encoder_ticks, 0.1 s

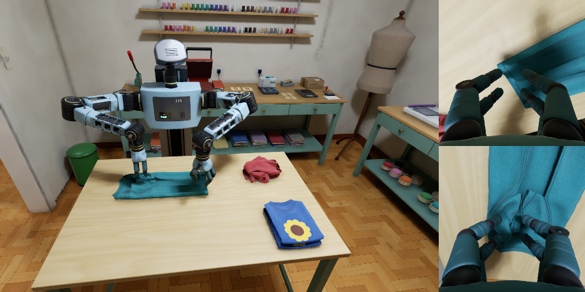R joints 105 50 -111 124 93 -77 65, 384 -155 63, 0 0 -100, 99 13 0, 30, tips 19 -23 131, 19 23 131, -19 23 131, -19 -23 132. L joints 109 32 -117 93 107 -74 116, 491 134 72, -3 1 -100, -49 -87 1, 30, tips 18 23 131, 19 -23 131, -19 -23 131, -19 23 131. Torso joints 619. Base. Camera 1333 63 788, -84 14 -53, 14 99 4
3248,2615,788,3460,3108,1170,2785,30,19,-23,131,19,23,131,-19,23,131,-19,-23,132,3292,2407,712,3111,3268,1205,3367,30,18,23,131,19,-23,131,-19,-23,131,-19,23,131,619,0,0,2048

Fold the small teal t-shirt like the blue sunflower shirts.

3241,2573,802,3456,3106,1169,2705,30,19,-23,131,19,23,131,-19,23,131,-19,-23,132,3287,2398,709,3091,3277,1202,3450,30,18,24,131,19,-23,131,-19,-23,131,-19,23,131,619,0,0,2048
